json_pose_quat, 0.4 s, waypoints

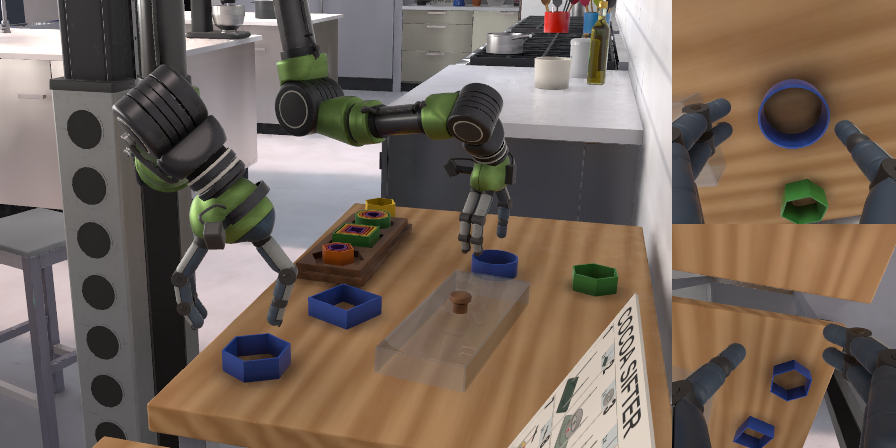R 291 -473 967, 0 1 -100, -96 -26 0, 68, tips 0 -43 145, 12 42 147, -12 42 147. L 495 131 887, -1 0 -100, 34 94 -1, 92, tips 0 55 146, 12 -54 147, -12 -54 147. Base. Camera 653 -1268 1336, -28 91 -29, 96 30 0
{"right": {"position": [0.291, -0.473, 0.967], "rotation": [0.002, -0.795, 0.607, 0.003], "gripper": 0.068, "thumb": [0.000, -0.043, 0.145], "index": [0.012, 0.042, 0.147], "middle": [-0.012, 0.042, 0.147]}, "left": {"position": [0.495, 0.131, 0.887], "rotation": [0.002, -0.172, -0.985, 0.002], "gripper": 0.092, "thumb": [0.000, 0.055, 0.146], "index": [0.012, -0.054, 0.147], "middle": [-0.012, -0.054, 0.147]}, "base": [0.000, 0.000, 0.000]}

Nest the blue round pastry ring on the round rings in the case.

{"right": {"gripper": 0.069, "thumb": [0.000, -0.044, 0.145], "index": [0.012, 0.043, 0.146], "middle": [-0.012, 0.043, 0.147]}, "left": {"position": [0.509, 0.135, 0.882], "rotation": [0.001, -0.149, -0.989, 0.001], "thumb": [0.000, 0.055, 0.145], "index": [0.012, -0.054, 0.146], "middle": [-0.012, -0.055, 0.146]}}
